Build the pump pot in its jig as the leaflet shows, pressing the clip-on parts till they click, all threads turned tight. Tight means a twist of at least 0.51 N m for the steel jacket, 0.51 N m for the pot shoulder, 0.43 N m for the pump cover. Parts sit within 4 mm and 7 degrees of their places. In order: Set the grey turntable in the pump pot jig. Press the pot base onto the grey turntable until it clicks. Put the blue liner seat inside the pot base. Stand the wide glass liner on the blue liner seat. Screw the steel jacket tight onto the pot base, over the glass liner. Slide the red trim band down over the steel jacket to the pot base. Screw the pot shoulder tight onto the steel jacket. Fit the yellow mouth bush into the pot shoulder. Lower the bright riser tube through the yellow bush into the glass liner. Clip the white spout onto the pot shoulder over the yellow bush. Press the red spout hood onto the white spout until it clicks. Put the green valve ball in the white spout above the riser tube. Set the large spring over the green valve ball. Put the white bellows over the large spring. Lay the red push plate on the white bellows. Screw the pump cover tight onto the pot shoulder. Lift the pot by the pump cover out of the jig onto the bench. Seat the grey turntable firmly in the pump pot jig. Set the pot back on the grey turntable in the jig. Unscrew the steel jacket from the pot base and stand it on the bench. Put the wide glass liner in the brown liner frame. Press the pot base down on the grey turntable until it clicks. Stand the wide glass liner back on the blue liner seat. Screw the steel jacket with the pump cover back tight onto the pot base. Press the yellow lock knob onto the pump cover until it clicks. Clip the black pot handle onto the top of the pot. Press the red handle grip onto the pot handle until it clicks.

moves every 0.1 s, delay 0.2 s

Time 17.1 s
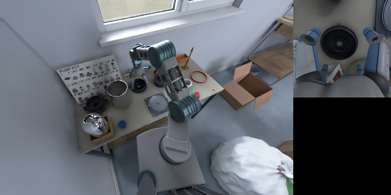C557 R482674406500600499445500416158t500411658i588500657m500589657r412500657e516573353

hold
hold
hold
hold
R501510500
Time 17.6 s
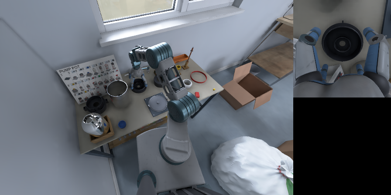C557 R481677407500600500446500416158t500411658i588500657m500589657r412500657e515575355

R502520499
R502522499
R501517500
R500510500
hold
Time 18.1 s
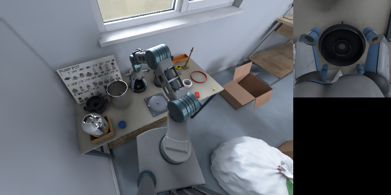C557 R482685407500600500446500416158t500411658i588500657m500589657r412500657e514579357

hold
hold
Rt500506500i494500500m500494500r506500500
Rt500512500i488500500m500488500r512500500
Rt500511500i488500500m500488500r512500500
Rt500499500i501500500m500489500r512500500
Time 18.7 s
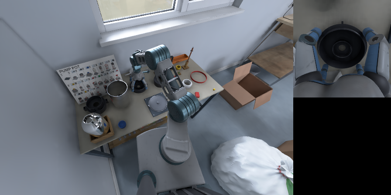C557 R482686407500600500446500416148t500417658i584500658m500584658r417500658e514579357

Rt500503500i494500501m500495501r506500501
Rt500513502i480500503m500483503r518500503
Rt500523502i465500502m500469502r531500502
Rt500523502i464500501m500465501r535500501
Rr535500500
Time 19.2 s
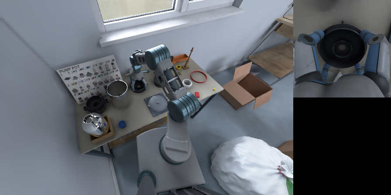C557 R482686407500600500446500416136t500422658i579500658m500577658r423500658e514579357

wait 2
R503489497
R507478492
R517473482500498500500
R526477471500496500500
R532482465500495500500
